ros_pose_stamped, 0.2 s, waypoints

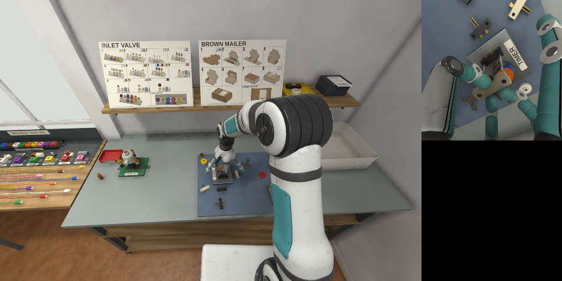R 550 130 146, 0 0 -100, 100 9 0, 17, tips 0 -15 131, 90 -29 145, 10 14 133, -10 14 132, -95 -31 143. Base. Camera 24 189 857, 71 1 -71, 2 -100 0
pose: {position: {x: 0.5498, y: 0.1299, z: 0.1459}, orientation: {x: 0.675, y: 0.738, z: -0.001, w: 0.002}}
gripper: {position: 0.0169}
thumb: {thumb_x: 0.0000, thumb_y: -0.0152, thumb_z: 0.1311}
index: {index_x: 0.0897, index_y: -0.0294, index_z: 0.1449}
middle: {middle_x: 0.0102, middle_y: 0.0135, middle_z: 0.1327}
ring: {ring_x: -0.0103, ring_y: 0.0138, ring_z: 0.1323}
little: {little_x: -0.0952, little_y: -0.0307, little_z: 0.1431}
base: {forward: 0.0000, left: 0.0000, turn_left: 0.000}

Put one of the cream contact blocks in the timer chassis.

pose: {position: {x: 0.5517, y: 0.1300, z: 0.1369}, orientation: {x: 0.681, y: 0.732, z: -0.002, w: -0.004}}
gripper: {position: 0.0020}
thumb: {thumb_x: 0.0000, thumb_y: -0.0120, thumb_z: 0.1293}
index: {index_x: 0.0896, index_y: -0.0294, index_z: 0.1450}
middle: {middle_x: 0.0062, middle_y: 0.0095, middle_z: 0.1287}
ring: {ring_x: -0.0066, ring_y: 0.0116, ring_z: 0.1301}
little: {little_x: -0.0999, little_y: -0.0321, little_z: 0.1396}
base: {forward: -0.0001, left: 0.0001, turn_left: 0.000}
